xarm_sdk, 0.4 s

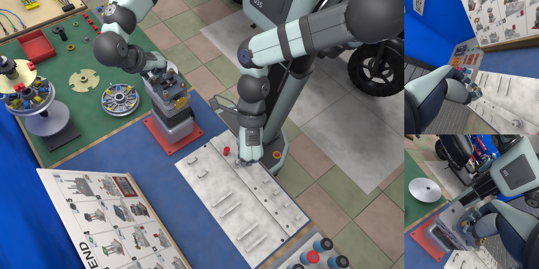R 504 -27 260, 0 0 -100, -100 -8 0, 2, tips 13 28 104, 14 49 105, 5 37 55, -9 34 50. L 447 291 212, 0 0 -100, -52 -85 0, 3, tips 13 -28 104, 13 -49 105, 6 -38 52, -9 -36 47. Base. Camera 723 452 880, -31 -37 -88, -80 59 4
right.set_servo_cartesian([503.7, -27.4, 260.0, 179.8, 0.2, -85.5])
right.set_gripper_position(22)
right.move_thumb(12.8, 28.4, 104.3)
right.move_index(14.3, 49.1, 105.0)
right.move_middle(5.0, 36.9, 55.2)
right.move_ring(-8.6, 33.8, 49.8)
left.set_servo_cartesian([447.0, 290.7, 212.4, 179.9, -0.1, -31.3])
left.set_gripper_position(30)
left.move_thumb(13.4, -28.0, 104.5)
left.move_index(13.2, -48.6, 105.4)
left.move_middle(5.8, -38.2, 52.4)
left.move_ring(-8.6, -35.8, 47.2)
base.move(0.0, 0.0, 0.0)

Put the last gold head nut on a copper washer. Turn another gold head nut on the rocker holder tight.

right.set_servo_cartesian([503.2, -28.5, 259.9, 179.7, -0.1, -128.7])
right.set_gripper_position(0)
right.move_thumb(14.0, 39.4, 101.0)
right.move_index(15.4, 39.6, 101.7)
right.move_middle(5.0, 38.0, 52.3)
right.move_ring(-8.6, 35.5, 46.9)
left.set_servo_cartesian([447.0, 290.0, 212.6, 180.0, -0.1, -31.3])
left.set_gripper_position(0)
left.move_thumb(14.6, -39.0, 101.3)
left.move_index(15.4, -36.9, 101.2)
left.move_middle(5.8, -37.7, 52.8)
